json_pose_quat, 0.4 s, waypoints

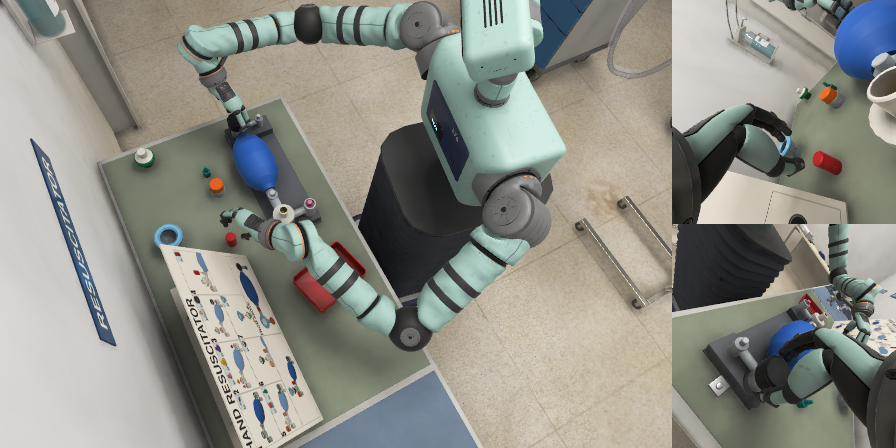R 517 -276 93, 0 0 -100, -37 93 0, 53, tips 13 6 105, 20 72 105, 6 72 106. L 584 21 99, 41 -17 -89, -56 73 -40, 35, tips 13 -16 105, 20 -63 105, 5 -63 105. Base. Camera 576 465 1156, -19 -34 -92, -95 30 8
{"right": {"position": [0.517, -0.276, 0.093], "rotation": [0.000, 0.189, -0.982, -0.002], "gripper": 0.053, "thumb": [0.013, 0.006, 0.105], "index": [0.020, 0.072, 0.105], "middle": [0.006, 0.072, 0.106]}, "left": {"position": [0.584, 0.021, 0.099], "rotation": [0.169, -0.334, 0.914, -0.157], "gripper": 0.035, "thumb": [0.013, -0.016, 0.105], "index": [0.020, -0.063, 0.105], "middle": [0.005, -0.063, 0.105]}, "base": [0.000, 0.000, 0.000]}

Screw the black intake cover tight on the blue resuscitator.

{"right": {"position": [0.517, -0.276, 0.092], "rotation": [0.001, 0.188, -0.982, -0.001], "gripper": 0.042, "thumb": [0.012, 0.012, 0.105], "index": [0.020, 0.066, 0.105], "middle": [0.006, 0.065, 0.106]}, "left": {"index": [0.020, -0.063, 0.106]}}
